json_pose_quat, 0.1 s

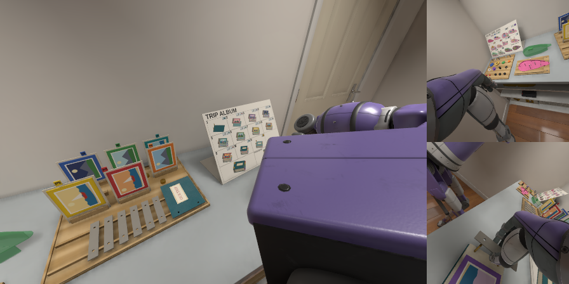R 86 -516 72, 2 3 -100, 51 86 4, 18, tips 15 29 124, 21 63 125, 4 62 125, -12 60 122. L 290 380 362, 0 0 -100, -100 0 0, 96, tips 15 12 123, 21 -106 124, 4 -106 125, -13 -107 122. Base. Head -65 30. Camera 140 -82 464, 36 -79 -50, -91 -42 0
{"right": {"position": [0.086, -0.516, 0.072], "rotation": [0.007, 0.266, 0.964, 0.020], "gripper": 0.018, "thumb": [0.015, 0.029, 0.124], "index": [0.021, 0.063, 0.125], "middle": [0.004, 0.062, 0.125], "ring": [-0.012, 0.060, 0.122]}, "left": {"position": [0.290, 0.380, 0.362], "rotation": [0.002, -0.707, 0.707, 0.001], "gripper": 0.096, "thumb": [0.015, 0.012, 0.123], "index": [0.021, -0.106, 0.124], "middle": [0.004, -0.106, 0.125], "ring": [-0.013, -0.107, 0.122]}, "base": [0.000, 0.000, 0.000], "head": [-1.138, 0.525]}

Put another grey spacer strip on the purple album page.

{"right": {"position": [0.086, -0.516, 0.069], "rotation": [0.006, 0.240, 0.971, 0.008], "gripper": 0.004, "thumb": [0.016, 0.037, 0.122], "index": [0.020, 0.059, 0.124], "middle": [0.004, 0.060, 0.124], "ring": [-0.012, 0.059, 0.122]}}
